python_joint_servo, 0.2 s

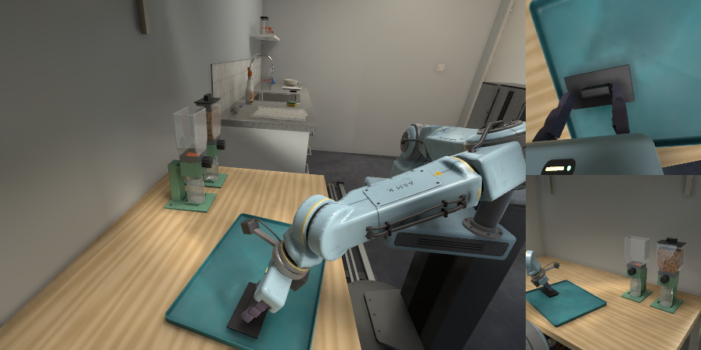R joints -86 73 -65 80 -117 -50 50, 511 477 883, 49 -10 -86, -22 -98 -1, 58. Torso joints 537. Camera 483 841 1291, 9 -90 -43, -99 -11 4
arm.servo_j([-1.494, 1.279, -1.129, 1.397, -2.049, -0.873, 0.872])
arm.gripper.move(0.058)
torso.move(0.537)

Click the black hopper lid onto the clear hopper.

arm.servo_j([-1.478, 1.299, -1.120, 1.374, -2.043, -0.866, 0.874])
